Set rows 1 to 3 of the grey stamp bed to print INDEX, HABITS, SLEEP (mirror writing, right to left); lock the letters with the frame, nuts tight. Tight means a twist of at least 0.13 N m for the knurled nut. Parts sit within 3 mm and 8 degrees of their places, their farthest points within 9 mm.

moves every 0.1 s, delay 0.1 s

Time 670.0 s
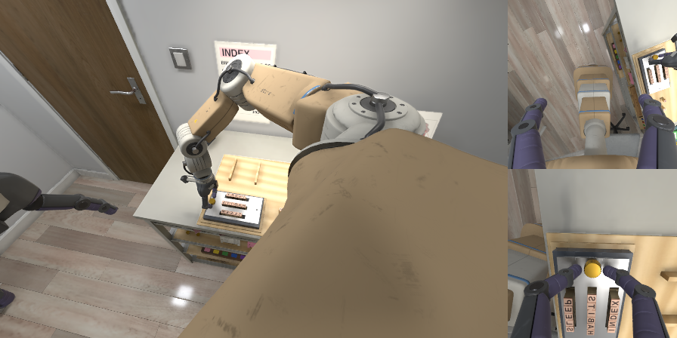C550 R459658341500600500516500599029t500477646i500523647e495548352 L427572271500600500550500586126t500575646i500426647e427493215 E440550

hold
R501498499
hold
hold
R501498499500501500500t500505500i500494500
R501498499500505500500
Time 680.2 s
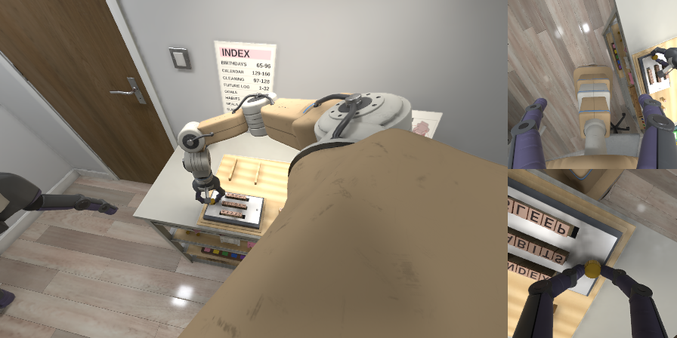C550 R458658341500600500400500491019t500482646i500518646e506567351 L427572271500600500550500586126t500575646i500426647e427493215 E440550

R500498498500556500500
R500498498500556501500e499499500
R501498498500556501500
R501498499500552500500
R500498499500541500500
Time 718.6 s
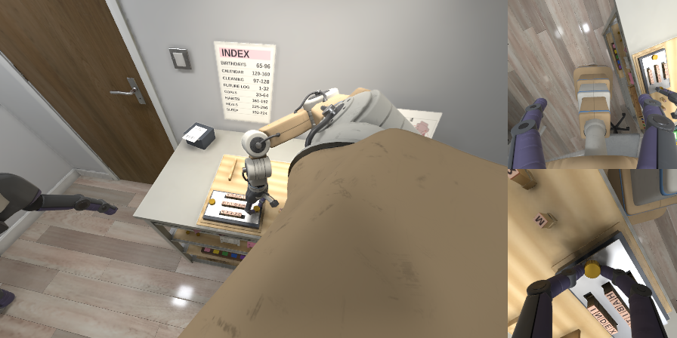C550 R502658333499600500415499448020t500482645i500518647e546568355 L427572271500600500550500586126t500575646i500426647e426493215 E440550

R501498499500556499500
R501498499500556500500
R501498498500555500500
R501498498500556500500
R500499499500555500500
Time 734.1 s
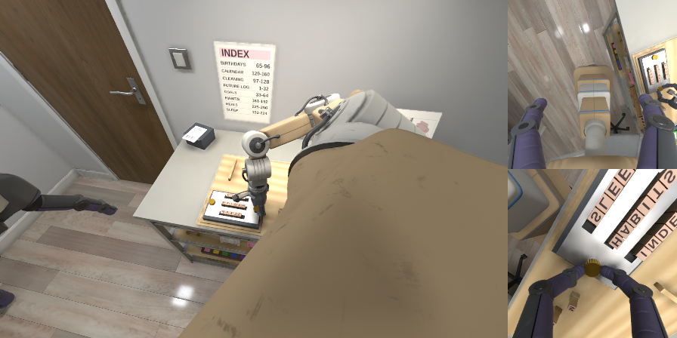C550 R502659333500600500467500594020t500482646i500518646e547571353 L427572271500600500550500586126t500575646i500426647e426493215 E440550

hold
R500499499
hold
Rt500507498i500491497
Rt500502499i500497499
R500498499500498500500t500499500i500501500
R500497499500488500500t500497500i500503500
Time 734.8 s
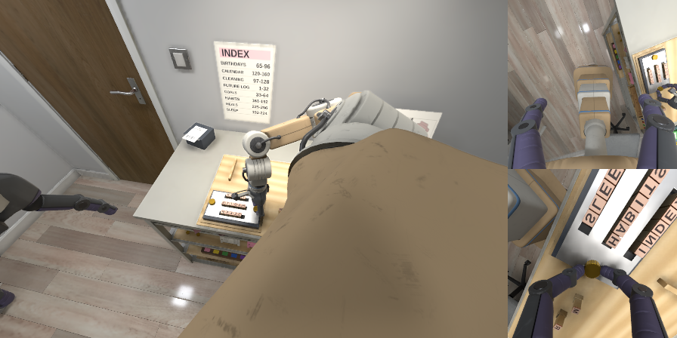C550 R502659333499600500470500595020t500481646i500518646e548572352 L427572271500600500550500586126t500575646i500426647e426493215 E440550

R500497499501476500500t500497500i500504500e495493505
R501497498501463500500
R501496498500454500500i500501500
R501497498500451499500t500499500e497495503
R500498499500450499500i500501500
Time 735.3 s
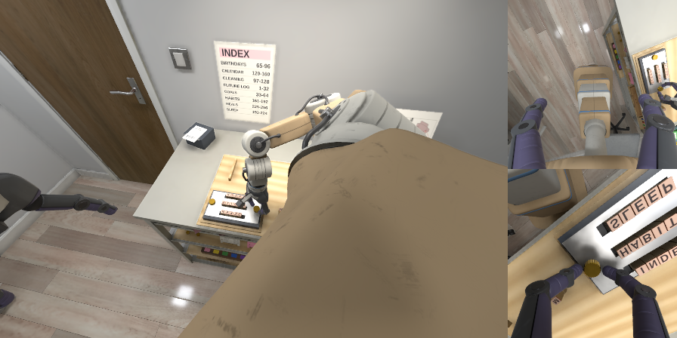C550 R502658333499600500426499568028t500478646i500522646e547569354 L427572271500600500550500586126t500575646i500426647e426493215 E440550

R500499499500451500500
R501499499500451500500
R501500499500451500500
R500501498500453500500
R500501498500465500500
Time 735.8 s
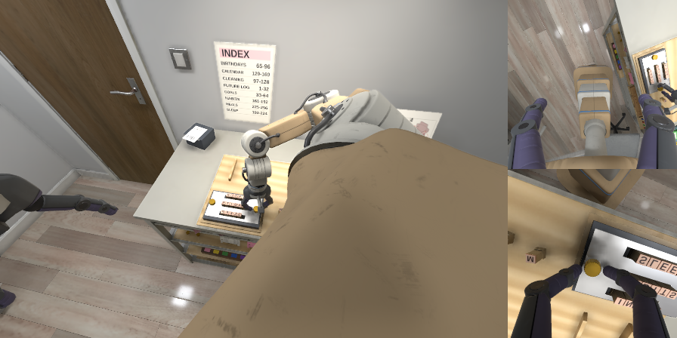C550 R502658333500600500404500472029t500477646i500523646e546568355 L427572271500600500550500586126t500575646i500426647e426493215 E440550

R500500499500479500500
R500499499500490500500
hold
R501499498
hold
Rt500506499i500496500
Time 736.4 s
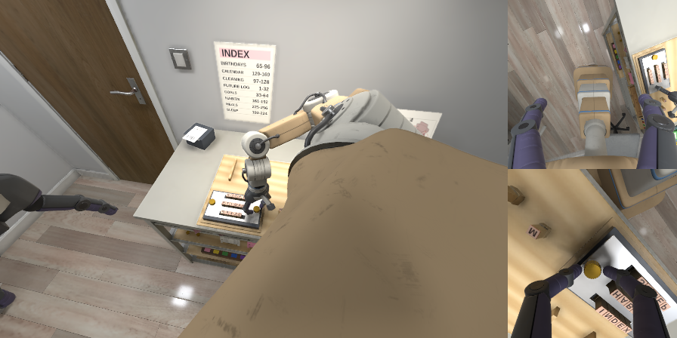C550 R502659333500600500415500447030t500477646i500523646e546568355 L427572271500600500550500586126t500575646i500426647e426493215 E440550

hold
Rt500506500i500496500
R499498498t500499500i500495500
Rt500504498i500493498
R500498499501504500500t500515493i500479491
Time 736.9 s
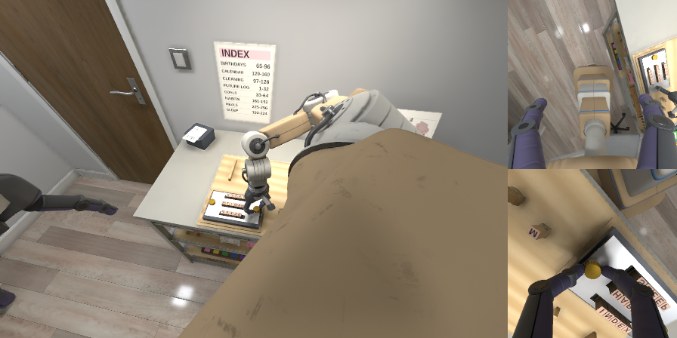C550 R502659333500600500415500447023t500480646i500519647e546568355 L427572271500600500550500586126t500575646i500426647e426493215 E440550

R501498499501508500500t500526488i500468483
R500498499500512500500t500528486i500464479
R500498499500513500500i500464479
R499498499500509501500i500463479
R499498500t500526487
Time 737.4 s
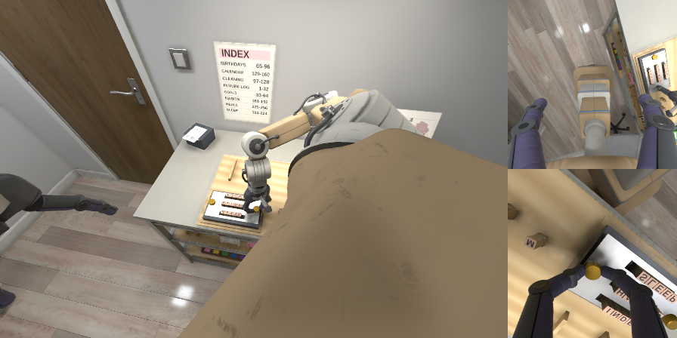C550 R502659333500600500407500462018t500483645i500518646e546569355 L427572271500600500550500586126t500575646i500426647e426493215 E440550

hold
hold
R500498499501508500500
R500498499501514500500
R500498499500510500500
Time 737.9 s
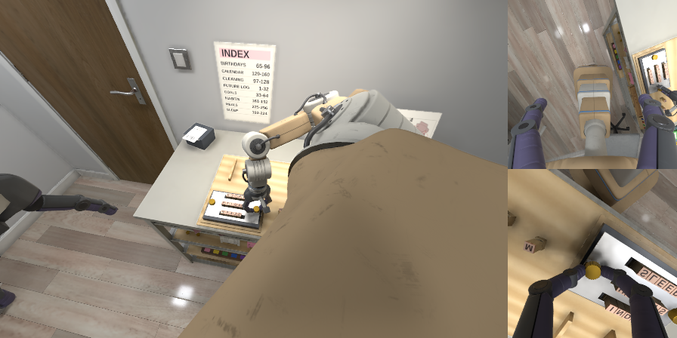C550 R502659333500600500404500471018t500483645i500518646e546569354 L427572271500600500550500586126t500575646i500426647e426493215 E440550

hold
hold
R500498499500501500500
hold
R500498499500505500500
R500498498500512500500
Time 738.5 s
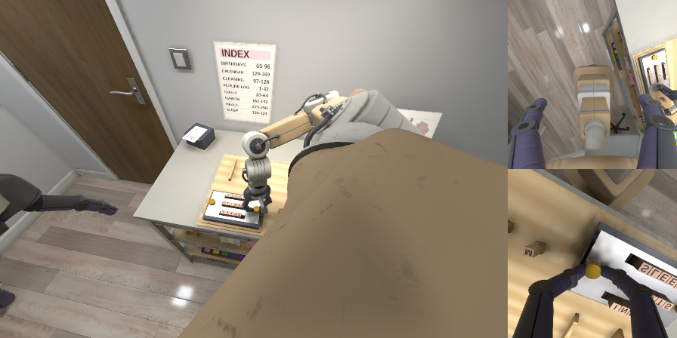C550 R502659333500600500403500478018t500484645i500517646e546569354 L427572271500600500550500586126t500575646i500426647e426493215 E440550

R500498498501513500500
hold
R500498498500502500500
hold
hold
R500498498500508500500
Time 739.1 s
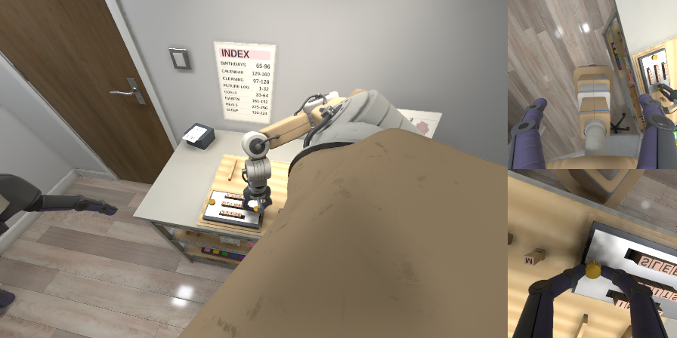C550 R502659333500600500400500491018t500484645i500517646e546569354 L427572271500600500550500586126t500575646i500426647e426493215 E440550

R500498498500515500500
R500498498500511500500
hold
hold
Rt500520491i500471486
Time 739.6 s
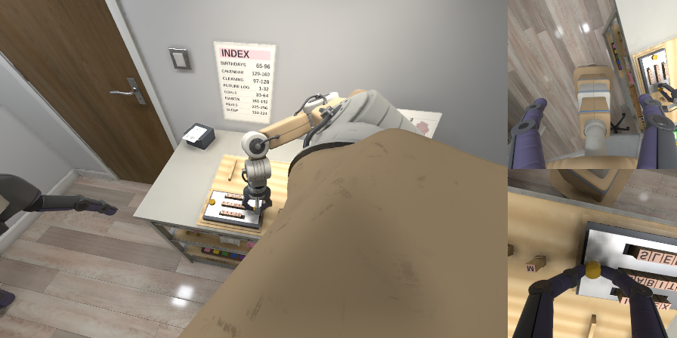C550 R502659333500600500400500504018t500483645i500517646e546569354 L427572271500600500550500586126t500575646i500426647e426493215 E440550

R500498498500499500500t500507498i500489497
R500497498500491500500t500499500i500501500
R500497498500480500500t500497500i500503500
R500498499500469500500
R500499499500462500500t500499499
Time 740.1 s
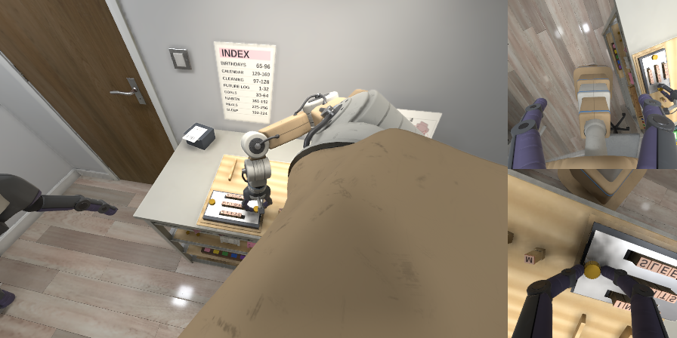C550 R502659333500600500401500483023t500480646i500520646e546569354 L427572271500600500550500586126t500575646i500426647e426493215 E440550

R501499499501469500500i500501500
R501499499501482500500
R500499499500491500500
hold
hold
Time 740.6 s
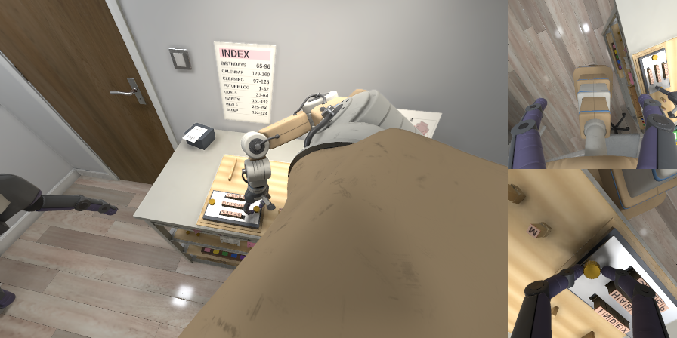C550 R502659333500600500416500445025t500479645i500521646e546569354 L427572271500600500550500586126t500575646i500426647e426493215 E440550

hold
Rt500503501i500496500
hold
R501498499500501500500t500498501
R501498499500502500500t500501500i500500501
R500499498500504500500t500511496i500485495
R500499499500508500500t500522491i500471486
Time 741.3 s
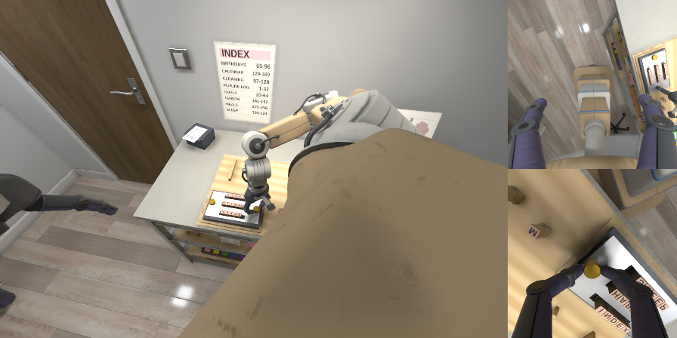C550 R502659333500600500415500447023t500480646i500519647e546569354 L427572271500600500550500586126t500575646i500426647e426493215 E440550

R500498499500512500500t500527486i500463478
R500498499500513500500
R500498498501509500500t500527487i500463478
hold
R500498499
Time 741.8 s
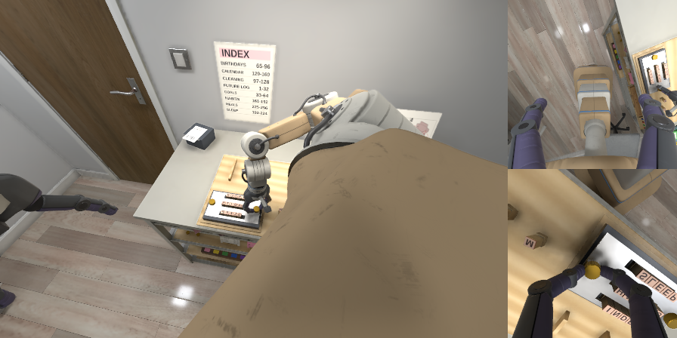C550 R502659333500600500407500462018t500483645i500517646e546569354 L427572271500600500550500586126t500575646i500426647e426493215 E440550

hold
R500498499500502501500
R500498499500508501500
R500498499500514500500e498498502
R500498499500511500500
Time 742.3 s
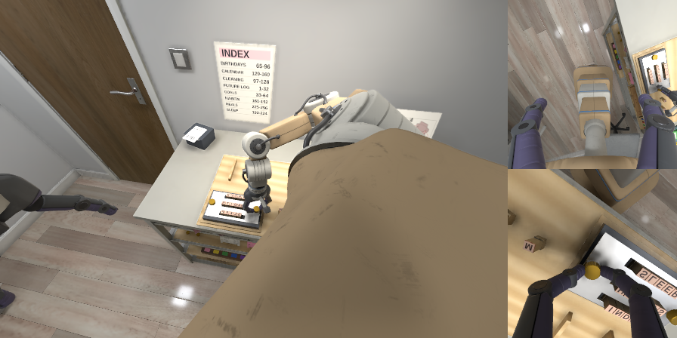C550 R502659333500600500405500469017t500483645i500517646e546569354 L427572271500600500550500586126t500575646i500426647e426493215 E440550

hold
R499498501
hold
Rt500520491i500470485
Rt500507497i500489496
Rt500499500i500501500
Rt500497500i500503500
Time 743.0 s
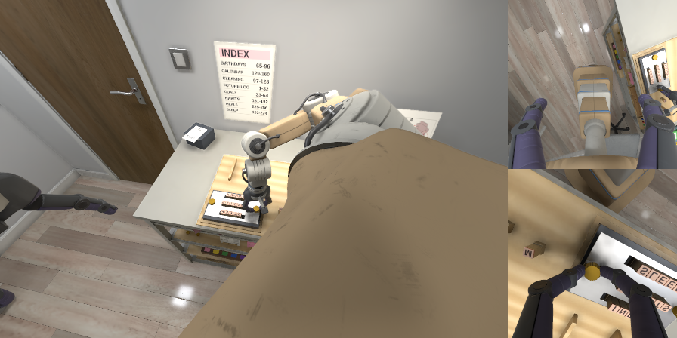C550 R502659333500600500403500475019t500482645i500517646e546568355 L427572271500600500550500586126t500575646i500426647e426493215 E440550

Rt500496500i500505500
Rt500485500i500515500
Rt500484500
Rt500490500i500510500
Rt500498500
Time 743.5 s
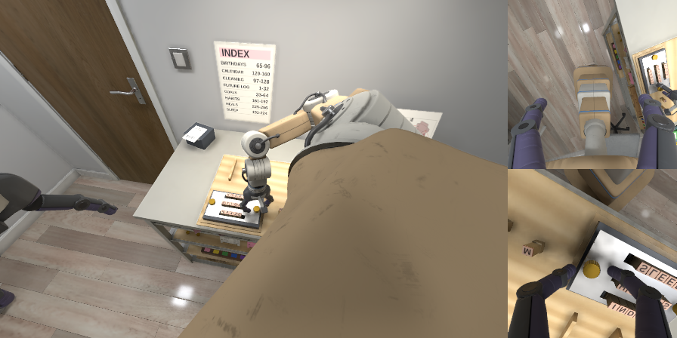C550 R502659333500600500403500476049t500466646i500531646e546568355 L427572271500600500550500586126t500575646i500426647e426493215 E440550

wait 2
R501496499
R501494499
R500492498
R500488498
R500477498e496487506
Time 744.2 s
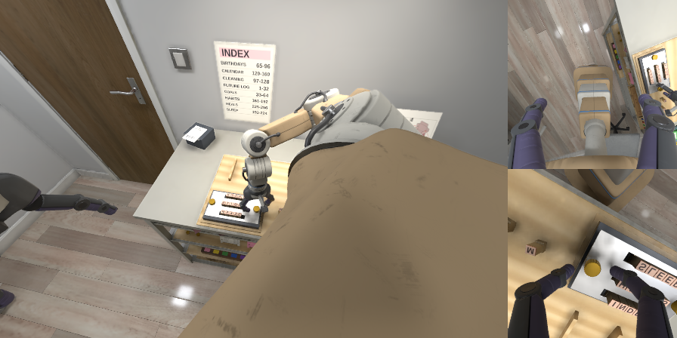C550 R502657333500600500403500476050t500466646i500533646e546567355 L427572271500600500550500586126t500575646i500426647e426493215 E440550

R500467498e494479510
R500461499e493475510
R501460499e493473509
R501460499e492470508
R501464498e494468508
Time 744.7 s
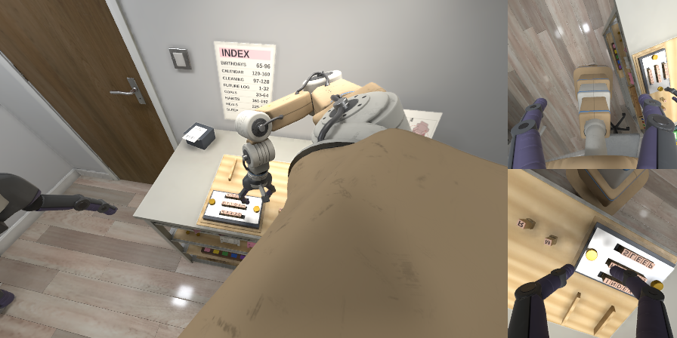C550 R502638333499600500403499476050t500466646i500533646e543553360 L427572271500600500550500586126t500575646i500426647e426493215 E440550

R501474498e495474505
R501484498e497486502
Re499494501
hold
R500498499
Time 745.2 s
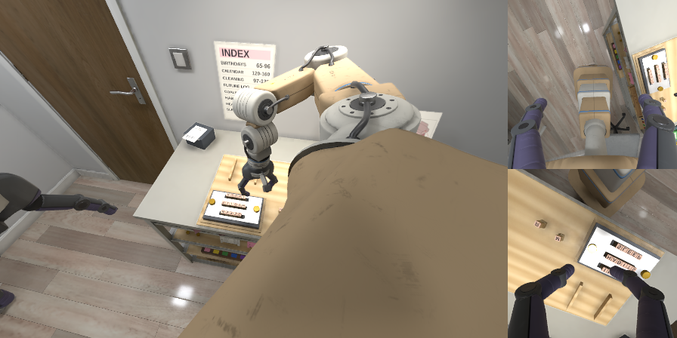C550 R502629333499600500403499476050t500466646i500533646e542545362 L427572271500600500550500586126t500575646i500426647e426493215 E440550

hold
hold
hold
hold
hold
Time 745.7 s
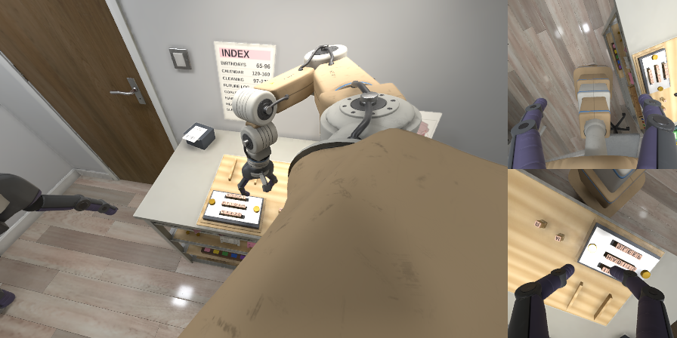C550 R502629333500600500403500476050t500466646i500533646e542545362 L427572271500600500550500586126t500575646i500426647e426493215 E440550

hold
hold
hold
hold
hold
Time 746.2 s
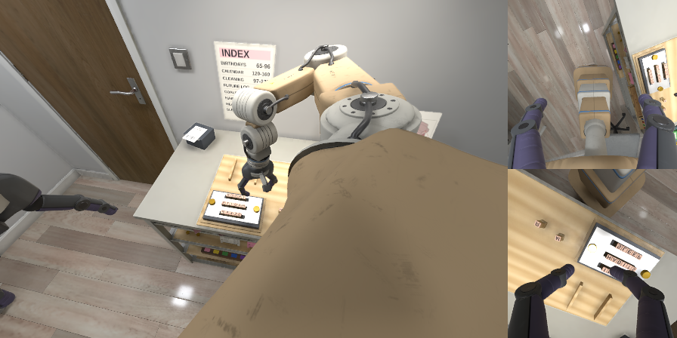C550 R502629333500600500403500476050t500466646i500533646e542545362 L427572271500600500550500586126t500575646i500426647e426493215 E440550

done
